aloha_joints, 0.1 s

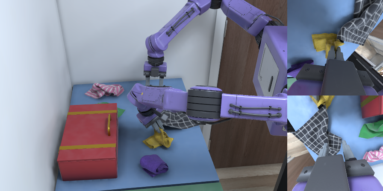R joints 122 37 44 98 -42 -64 -34, 531 -175 137, 4 18 -98, 100 4 5, 46. L joints 99 10 56 72 -22 -76 11, 496 -4 67, -31 -25 -92, -72 -57 40, 7. Torso joints 738. Base. Camera 435 950 890, 10 -82 -57, -99 -11 -2
[1.727, 0.182, 0.972, 1.248, -0.376, -1.327, 0.196, 0.08, 2.124, 0.651, 0.760, 1.710, -0.734, -1.118, -0.594, 0.48, 0.738, 0.000, 0.000, 0.000]

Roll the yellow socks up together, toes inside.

[1.634, 0.189, 1.010, 1.097, -0.266, -1.435, 0.124, 0.06, 2.125, 0.652, 0.760, 1.711, -0.734, -1.118, -0.594, 0.48, 0.738, 0.000, 0.000, 0.000]
